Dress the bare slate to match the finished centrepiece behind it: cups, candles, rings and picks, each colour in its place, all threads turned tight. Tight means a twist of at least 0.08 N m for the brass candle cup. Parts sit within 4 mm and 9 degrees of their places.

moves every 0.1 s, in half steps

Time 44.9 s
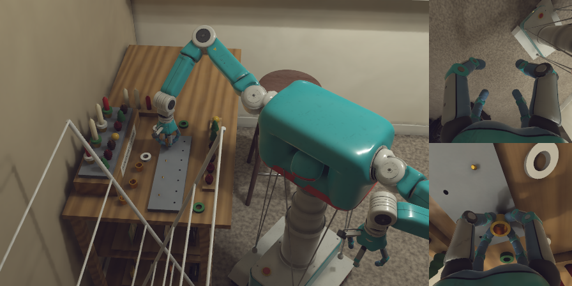C544 R450824584500600500479500598025t500481621i519500621m500520621r480500621e490730629 L607783423500600500426500568070t500542623i541500623m500459623r458500623e676747411

R499502502500594500500
R499502502501588498500
R499502502501556498500
R499502502500520500500
hold
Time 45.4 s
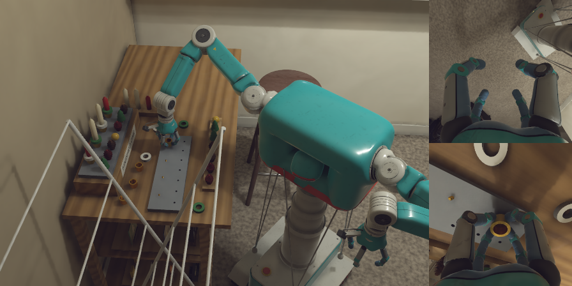C544 R450824584500600500538500592025t500481621i519500621m500520621r480500621e490730629 L607783423500600500427500568070t500542623i541500623m500459623r458500623e676747411

hold
R500498500500500500500
hold
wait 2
R499500502500498500500t500508496i487500493m500487494r513500494
R499502502500496500500t500501499i498500499m500498499r502500499
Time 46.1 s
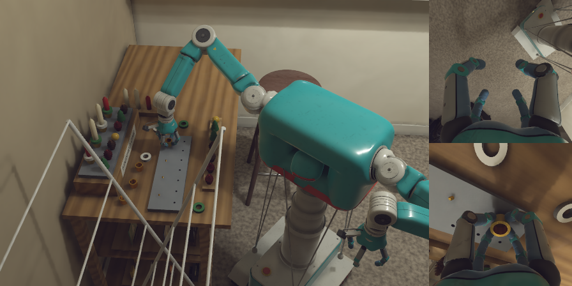C544 R450824584500600500538500593026t500481621i519500621m500520622r480500621e490730629 L607783423500600500427500568070t500542623i541500623m500459623r458500623e676747411

R499502502500492500500t500499500i501500500m500501500r499500500
R501500503500482500500t500497500i502500500m500502500r498500500
R501500503500442500500t500496500i503500500m500503500r497500500
R501498503500402500500t500494500i507500500m500506500r495500500
R502498501499386502500t500492501i508500501m500507501r493500501
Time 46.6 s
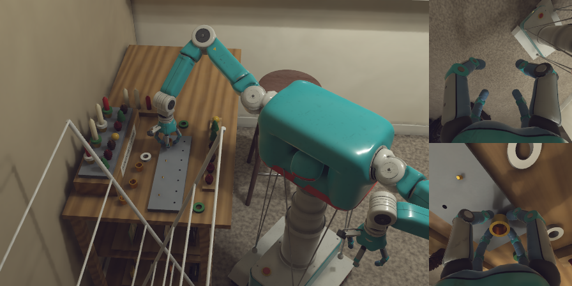C544 R450824584500600500486500599037t500475621i524500621m500525622r475500622e490730629 L607783423500600500427500568070t500542623i541500623m500459623r458500623e676747411

R502498501499382502500
R502498501501380503500t500496501i505500501m500504501
R500498500501380503500i503500501
R500498500500382500500
R500498500500382500500t500500501e500508504
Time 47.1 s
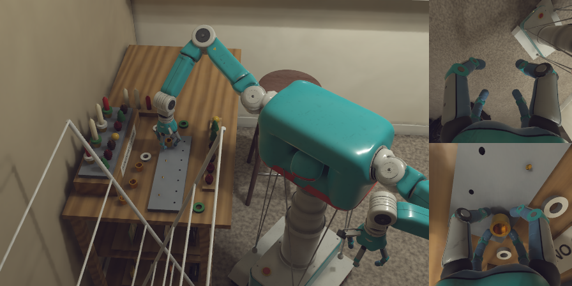C544 R450824584500600500405500531047t500470622i530500623m500530623r470500623e490730629 L607783423500600500427500568070t500542623i541500623m500459623r458500623e676747411

R500498500500382500500
R500496500499380502500
R501498503501380503500
R502498501501382503500
R502498501500382500500
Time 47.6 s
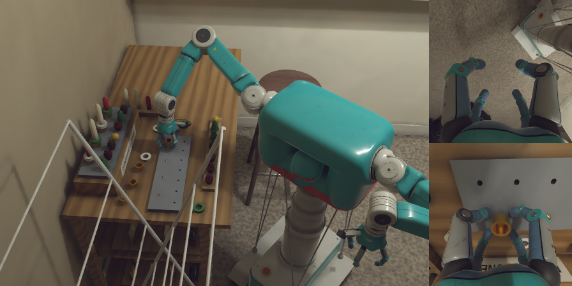C544 R450824584500600500430500428047t500470623i530500623m500530623r470500623e490730629 L607783423500600500426500568070t500542623i541500623m500459623r458500623e676747411

R500498500500382500500
R500498500500380500500
R500498500499380502500
R500498500499382502500e502506505
R502496501501382503500
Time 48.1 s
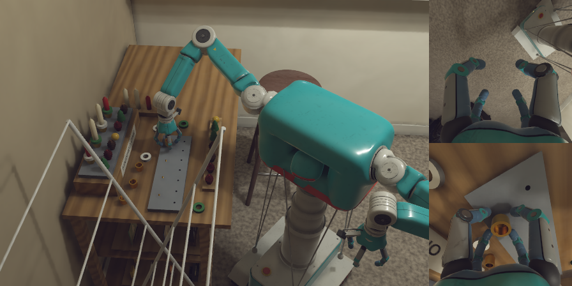C544 R450824584500600499534499406047t500470623i530500623m500530623r470500623e490731630 L607783423500600500427500568070t500542623i541500623m500459623r458500623e676748411

R502496501501382503500
R501498503501380503500
R500498500500380500500
R500498500500382500500
R500498500499382502500
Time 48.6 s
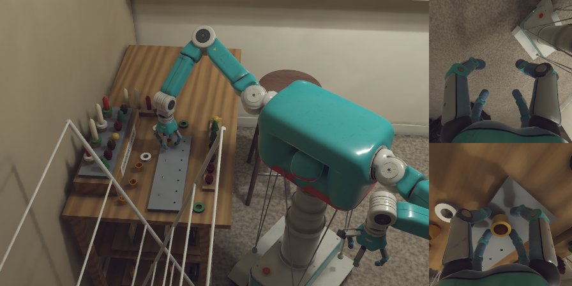C544 R450824584500600500599500489047t500470623i530500623m500530623r470500623e490731630 L607783423500600500426500568070t500542623i541500623m500459623r458500623e676748411

R502498501499380502500
R501498503501380503500e502506505
R499498502501390503500
R500498500500432500500
R502498501500476500500
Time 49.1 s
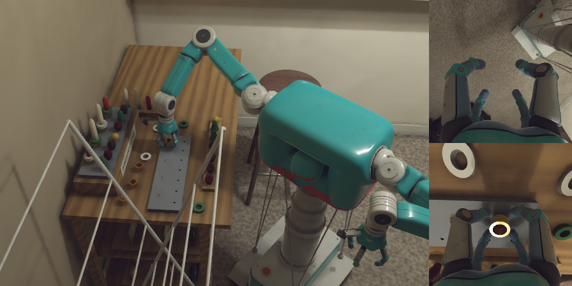C544 R450824584500600500573500568047t500470623i530500623m500530623r470500623e490732630 L607783423500600500426500568070t500542623i541500623m500459623r459500623e676747411

R500498500500496500500
hold
Rt500505500i496500500m500496500r503500500
Rt500511500i489500500m500489500r511500500
R502496501500504500500t500505498i493500498m500493498r507500498
